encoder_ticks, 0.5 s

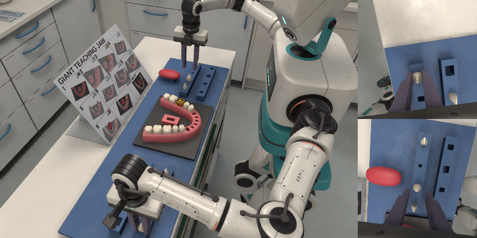R joints 102 47 -86 104 101 -100 -24, 441 -214 119, 0 0 -100, -99 13 0, 37. L joints 93 72 -87 86 91 -96 -84, 457 481 58, 0 0 -100, 99 -13 0, 21. Torso joints 351. Base. Camera 298 786 799, 13 -70 -70, -98 -19 0
3206,2585,1067,3236,3196,909,1776,37,3110,2872,1060,3023,3079,951,1091,21,351,0,0,2048

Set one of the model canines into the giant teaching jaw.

3203,2586,1066,3238,3194,912,1776,37,3198,2852,1059,3017,3102,869,1094,0,353,0,0,2048
